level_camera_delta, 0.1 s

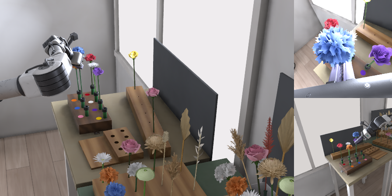R -281 684 1658, 30 65 70, 93 -3 -36, 4. Camera 927, 0 45 89, 100 -1 0

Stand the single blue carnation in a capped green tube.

R501515500500500500502
